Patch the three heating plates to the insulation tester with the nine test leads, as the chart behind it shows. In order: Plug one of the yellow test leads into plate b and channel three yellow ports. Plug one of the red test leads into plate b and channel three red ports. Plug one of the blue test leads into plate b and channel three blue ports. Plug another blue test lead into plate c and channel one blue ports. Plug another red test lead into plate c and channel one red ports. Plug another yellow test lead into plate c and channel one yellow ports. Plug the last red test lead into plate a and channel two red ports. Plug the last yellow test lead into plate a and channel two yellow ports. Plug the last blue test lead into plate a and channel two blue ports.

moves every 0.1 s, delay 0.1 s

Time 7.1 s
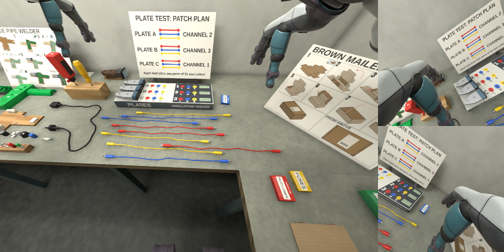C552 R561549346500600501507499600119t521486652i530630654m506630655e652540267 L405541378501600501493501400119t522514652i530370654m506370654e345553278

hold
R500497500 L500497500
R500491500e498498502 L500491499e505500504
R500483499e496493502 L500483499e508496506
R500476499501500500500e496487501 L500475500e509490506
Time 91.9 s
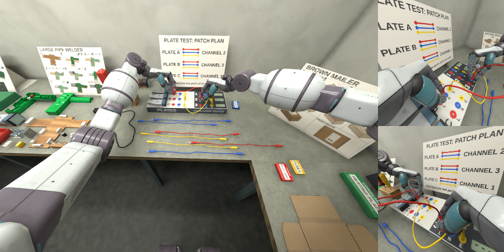C552 R522618398439579491482497598000t521545653i525571655m509556578e634558291 L478619414548577459436498423000t523455653i525429655m509444578e413602311

L500500500
Ri502483494
hold
hold
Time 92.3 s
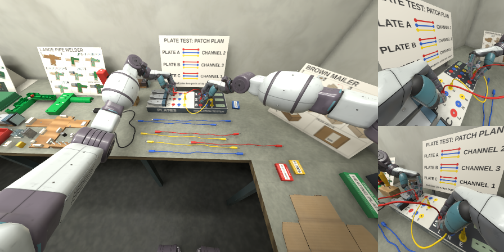C552 R522619398439579491482497598000t521545653i525571655m509556578e634558291 L478619414548578459436498423000t523455653i525429655m509444578e413602311

hold
R500504501 L501504500
R500509501 L501508501
R500511501e498503501 L501511501
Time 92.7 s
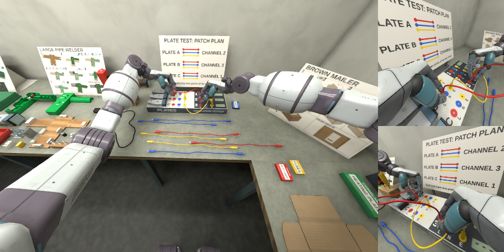C552 R522621398439579491482497598000t521545653i525571655m509556578e634559291 L478621415548578459436498423000t523455653i525429655m509444578e413603310

R500509501e499501501 L500509501
L500506500
hold
L500501500
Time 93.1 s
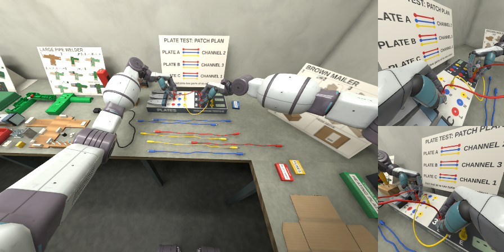C552 R522622398439579491482497598000t521545653i525571655m509556578e633559292 L478623415548578459436498423000t523455653i525429655m509444578e413603310

hold
Lt502484495
R500501500
hold
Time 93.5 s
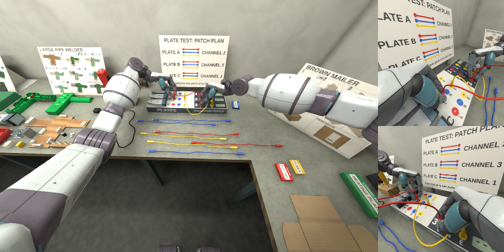C552 R522623398439579491482497598000t521545653i525571655m509556578e633559291 L478623415548578459436498423000t523455653i525429655m509444578e413603310

hold
R500504500 L500504500
R500507500 L500506500
L500506500
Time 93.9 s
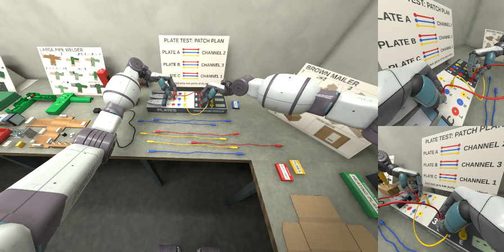C552 R522623398439579491482497598000t521545653i525571655m509556578e633559292 L478623415548578459436499423000t523454653i525428655m509444578e413603310

R499505501
hold
hold
hold
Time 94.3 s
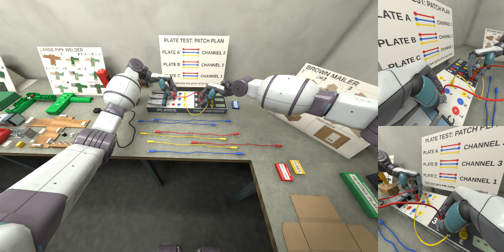C552 R522624398439579491482497598000t521545653i525571655m509556578e633560292 L478624415548578459436499423000t523454653i525428655m509444578e413604310

hold
hold
Rt503523491i503478491 Lt502478492i503520492
Rt503525490i503476490 Lt502476491i503522491
hold
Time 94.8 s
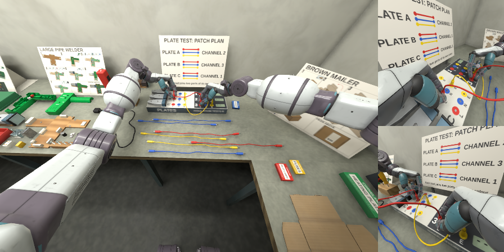C552 R522624398439579491482497598000t521546653i524571655m509556578e633560292 L478624415548578459436499423000t523454653i525429654m509444578e413604310

hold
hold
R500506500 L500506500
R501510500 L500510501
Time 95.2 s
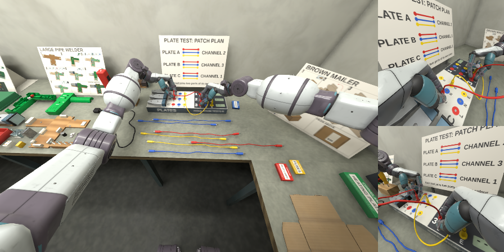C552 R522624398439579491482497598000t520546653i524571655m509556578e633560292 L478624415548578459436499423000t522454653i524429654m509444578e413604310

R501513501 L500513501
R501515501 L500515501
L500515501
L500513501
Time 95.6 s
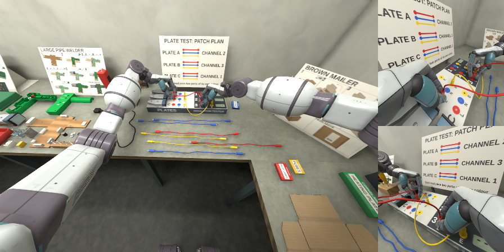C552 R522626399439579491482497598000t521546653i524571655m509556578e633562292 L478626415548577459436499423000t524454653i524429654m509444578e414604311

hold
hold
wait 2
R500503501 L501503500
R499497501 L501498500
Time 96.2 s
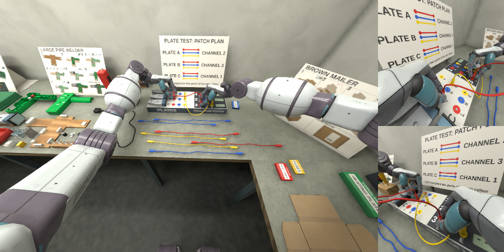C552 R522626399439579492482497598000t521546653i524571655m509556578e633561292 L478626415548577459436499423000t523454653i524429654m509444578e414604311

R499497501 L501497500
R500497500 L501497500
R500497500
hold
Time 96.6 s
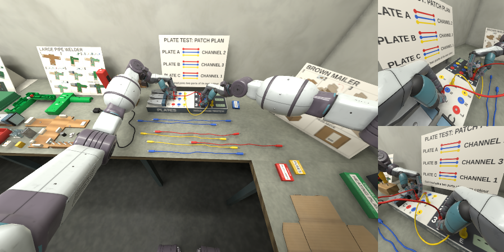C552 R522625398440579491482498598000t520546653i524571655m509556578e633561291 L478625414548578459436498423000t522454653i524429654m509444578e414604309

hold
hold
Lt502480493i503519493
Rt504519493i503481492m500500502 Lt501491497i501508497
Rt503506497i501494497m500496505 Lt500501500i500500499
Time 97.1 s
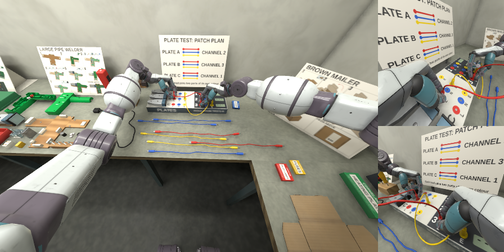C552 R522625398440579491482498598000t520545653i524571655m509556579e633561291 L478625414548578459436498423000t522454653i524428655m509444578e414604309

Rt502495500i500505500m500499512 Li500499500
Rt502494501i499507501m500500512
Rt502494501i499507501 Lt501500499i500499500
Ri499503500 Lt501501500i500498500
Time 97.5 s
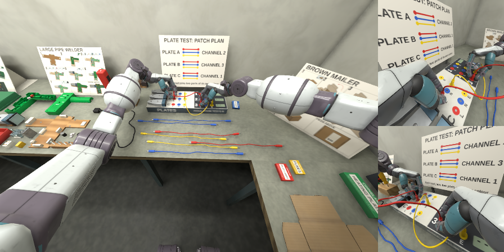C552 R522624398439579491482497598006t522539653i524577655m509554592e633560291 L478624415548578459436498423001t521457653i524426655m509444578e414604310

Rt500499500m500500501 Lt501504500i499496500
hold
Li500499500m500500502
L500500500t500502500m500501506
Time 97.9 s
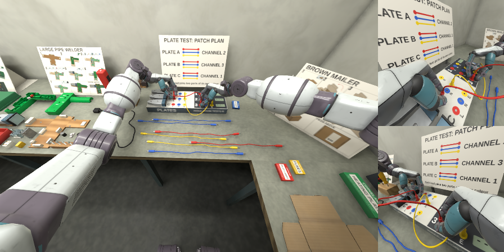C552 R522624398439579491482497598007t522538653i523578655m509554593e633560291 L478625414548578459436498423006t522461653i524423655m509444579e414604310

R500491500e501492501 L500491500t499501500i500500501m500501505
R500480500 L500478500i499499500m500501508
R500466500 L500464500i500499500m500499505
R500460499 L500457500m500498505
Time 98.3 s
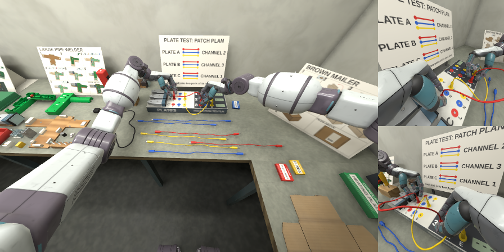C552 R522618398439579491482497598007t522538653i523578655m509554593e634557291 L478617414548578459436498423007t521461653i523422655m509445587e413602311

R500454500e505478500 L499452499500499501500m500500503
R502452500500500499500e506474499 L496450498501498502500m500500502
R508457493500501496500 L489458492502496504500m500500502
R516465486501503492500 L481467486504493507500m500500502
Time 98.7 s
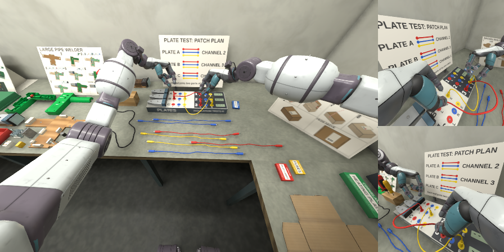C552 R523599397441580492483497598007t522538653i523578655m509554593e637547290 L477598413547580462439498421008t521461653i524422655m509445591e409597313

R519475483501504491500 L480480484504492508500e470501486
R517483485501503491500 L483486486504493507500m500501502e475500488
R510492491501502494500 L490493493502496505500
R505498497
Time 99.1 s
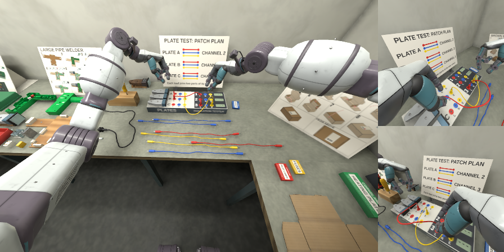C552 R530592392450586496487497599007t522538653i523578655m509554593e642540286 L470592409542586471447497415007t521461653i524422655m509445593e399598309

hold
R500501501499499500500
hold
hold
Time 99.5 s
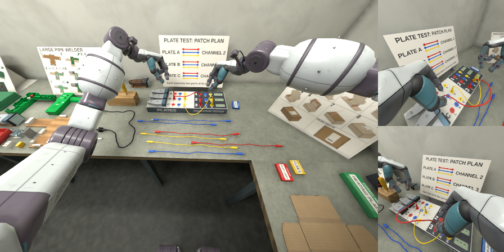C552 R530592391450587495487498599007t522538653i523578655m509554593e642540285 L469592409541586470447496416007t521461653i524422655m509446593e399597309

hold
Ri500501501
Rt499491502i499512503
Rt499473503i498528502
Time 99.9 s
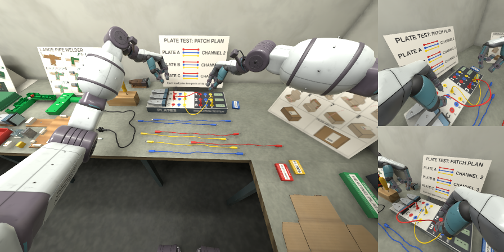C552 R530592391450587495487498599011t521536654i523582656m509554593e642540285 L469592409541586470447496416007t521461653i524422655m509446593e399597309

Rt500460500i499538499
Rt501460497i500537496
Rt501473496i500524496
Rt500487497
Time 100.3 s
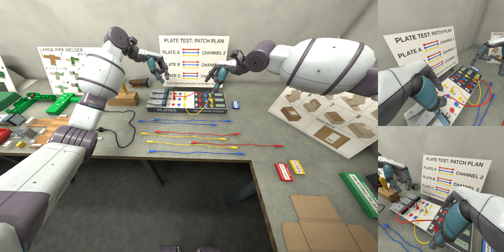C552 R530592391450587495487498599080t522490653i522627654m509554593e642540285 L469592409541586470447496416007t521461653i524422655m509446593e399597309

hold
hold
R506500497500501498500t500502501i500497501 L497501494501499501500t500503500i499497500
R512500493501501497500t500506501i500494501 L494503488501498503500t500505500i499495500
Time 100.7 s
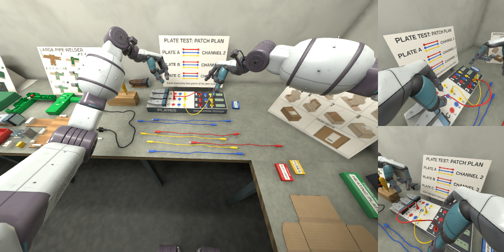C552 R531593391451587495487498599084t521487652i522628653m509554593e642540285 L469593408541586471447497415008t521462653i524421655m509446593e399598308

R518499490501502495500t500509501i500491501 L491504482502498504500
R521499488501502494500t500511501i499491500 L490503479502498505500
R523499487501502494500t500510501i499494499 L488504477502497506500
R525500486501502494500t500507500i500496498e513492483 L488505476502497506500
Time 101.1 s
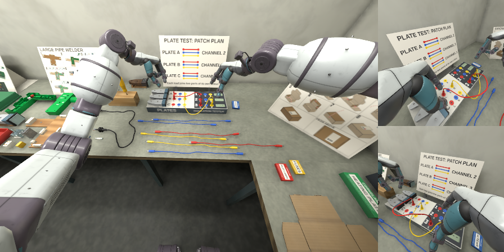C552 R539592386457590498490497599064t521499655i521614656m509554593e647538279 L465594401536590475450496413014t521466653i523417655m509446593e392601302

R525500486500502493500i500495499 L488506476502497506500
R525499487500502493500t500501498i500493500 L488506476502497506500
R524501487501502493500t500505500i500491496 L488505476503497506500
R525505487501503492500t500508500i501490490 L487506476502497506500
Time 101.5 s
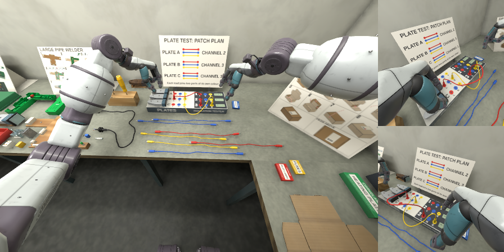C552 R551593380467594501493497600052t522505653i521602652m509554593e652536272 L459597390529594481456496411014t521466653i523417655m509446593e384604294

R523511487501503492500t500509498i502490485 L488505476502497506500
R520515489501503492500t501510492i503491485 L488505476502497507500
R516520491500503492500t502511485i503491491e503501495 L488506475502497507500
R513523492500503492500t502510482i502491496e502501497 L488505476502497506500
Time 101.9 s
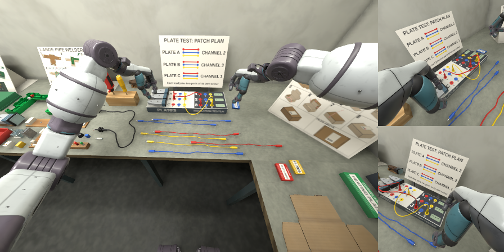C552 R559599376477597503497497600031t524520642i525589636m509554593e654536267 L453599380521597486460495408014t521466653i523417655m509446593e375605286

R509526494501502492500t501508488e500504500 L487506476502497506500
R508528495501502492500t500508495i500495500 L488505476502497506500
R506528496501502493500t500509499i500495500 L488507475502497507500
R506528496501503493500t500508499 L489507476502497507500
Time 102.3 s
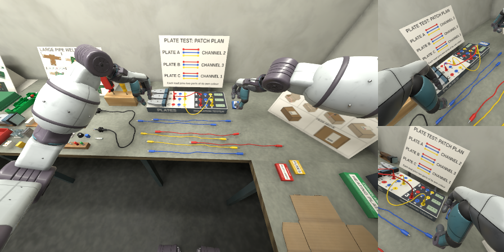C552 R562609374486599504500496600019t524529634i526583635m509554593e654539267 L448602372514598490464496407014t521466653i523417655m509446593e368605278

R505529496501503493500t500503499 L488505476503497506500
R505528496501502493500t500501500e496507506 L488505476502497506500
R506527496501502493500t500501500 L488505477502497506500
R506525497501502494500t500499500 L489505479502498506500
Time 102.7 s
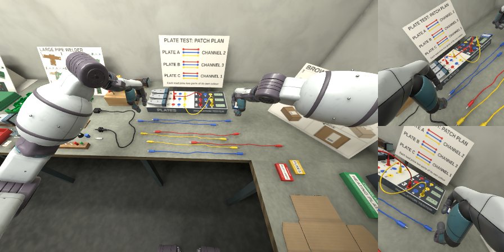C552 R565621372497600506503494600013t524534633i526581635m509554593e653542269 L442604362505600495469497405014t521466653i523417655m509446593e361604269

R505524497501502494500t501502499i501496499m500500499 L491505481502498505500
R504520497501502495500t500501500i500500501m500500501 L492504484501498504500
R502516498501502496500t500502500i500499500m499500500 L494504487501498504500
R502513498500501497500i500502500m500500501 L495503489
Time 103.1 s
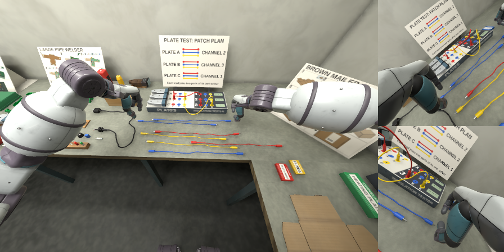C552 R567628371502600507505493600012t524535633i526579635m508554593e652546270 L439605356500600498472498404014t521466653i523417655m509446593e356603263

R501508499t500501500i500501500 L497502493500499502500
R501503500500500499500
L500500500
hold
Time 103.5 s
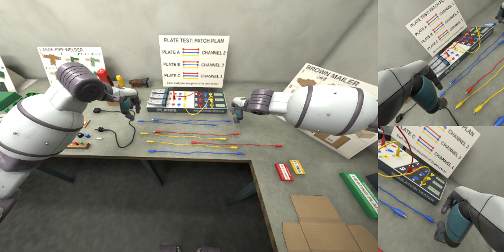C552 R567631371504600507505493600011t524535633i526580635m509554593e651547271 L438606355498600498473497404014t521466653i523417655m509446593e355602262

hold
R495509501e496501506
R490519503e492506511
R487526503e490511513
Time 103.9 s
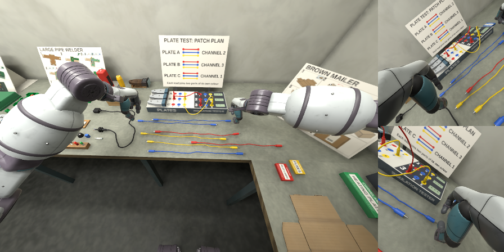C552 R565634372504600507505493600011t524535633i526580635m509554593e650548273 L438606355498600498473497404014t521466653i523417655m509446593e355602262

R489524503e491513510
R494521501e494511506
R498515501e497507503
R500513500i500501500
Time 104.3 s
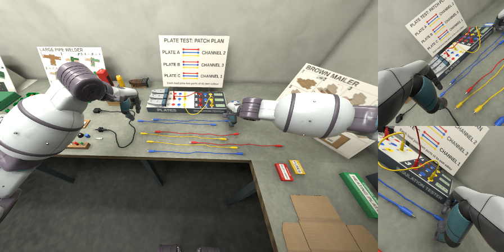C552 R562641373504600509505491599011t524535633i526581635m509554593e648552277 L438606355498600498473498404014t521466653i523417655m509446593e356602263

hold
hold
hold
hold
